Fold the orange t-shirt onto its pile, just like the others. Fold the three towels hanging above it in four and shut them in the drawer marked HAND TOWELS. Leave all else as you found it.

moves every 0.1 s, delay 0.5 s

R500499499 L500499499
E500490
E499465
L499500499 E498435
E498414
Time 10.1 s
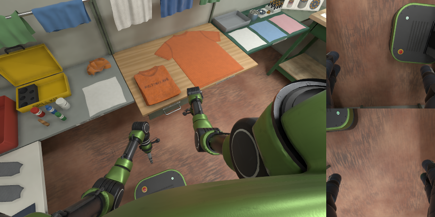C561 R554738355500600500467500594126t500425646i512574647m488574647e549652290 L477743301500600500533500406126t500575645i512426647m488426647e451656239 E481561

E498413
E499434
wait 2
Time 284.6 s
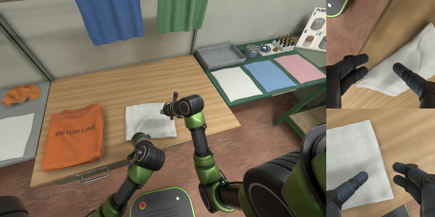C555 R515665348508593536599497486040t500471645i512528647m488528646e551660257 L483671310506594532429481568039t500529645i512472647m488472646e440660223 E490555

R501507494486514510500 L514501499497495499500
R501507494487513510500 L513501499497495499500
R501505495489511508500 L510501499497496499500
R501504496492508506500 L507501499
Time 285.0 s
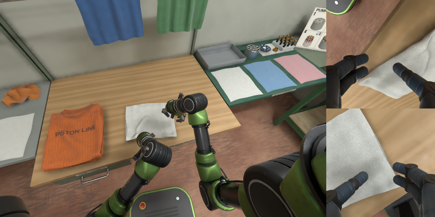C555 R515668346498598519594508467040t500471645i512528647m488528646e551660258 L488672310506596529424486564039t500529645i512472647m488472646e444660228 E490555

hold
R500500498 L501500499499499500500
hold
R500499499500500500500
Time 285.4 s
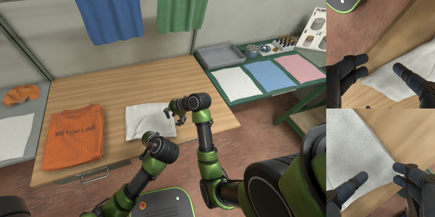C555 R515670344488599505587513452040t500471645i512528647m488528646e552660259 L492673310506597525421489560039t500529645i512472647m488472646e449660232 E490555

hold
hold
B500495505
B501486515
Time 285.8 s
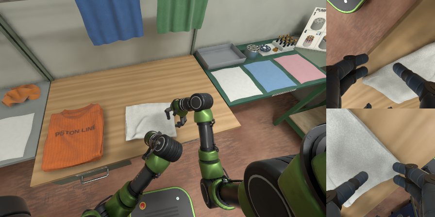C555 R515672343481598497581514443040t500471645i512528647m488528646e552660259 L494673310505597523419491558039t500529645i512472647m488472646e450660234 E490555

R501500499 B503476525
B505466535
B506457544
B507450551
B508444557
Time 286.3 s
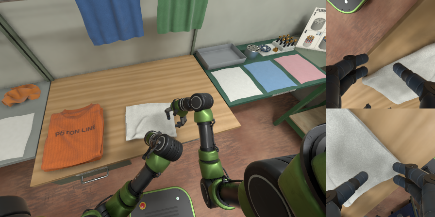C555 R516672343482598497581513443040t500471645i512528647m488528646e553660259 L495673310505597522419491557039t500529645i512472647m488472646e451660234 E490555

B509439563
B509436567
B510434568
B510434568
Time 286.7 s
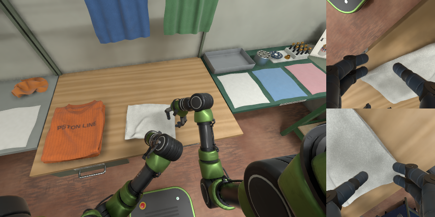C555 R516672343482598497581513443040t500471645i512528647m488528646e553660259 L495673310506597522419491557039t500529645i512472647m488472646e452660235 E490555

B510436567
B510439564
B509443559
B507450552
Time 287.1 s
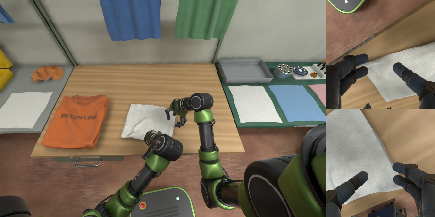C555 R516672343482598497581513443040t500471645i512528647m488528646e553660260 L495673310505597523419491557039t500529645i512472647m488472646e451660234 E490555

B505457544
B504465536
B503474527
B502485516
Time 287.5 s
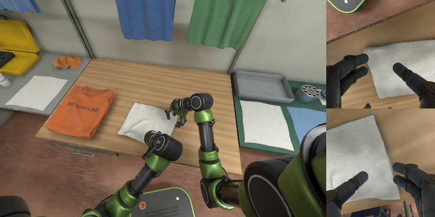C555 R515672343481598497581514443040t500471645i512528647m488528646e554660262 L494673310505597522419491557039t500529645i512472647m488472646e453660234 E490555

hold
hold
hold
hold
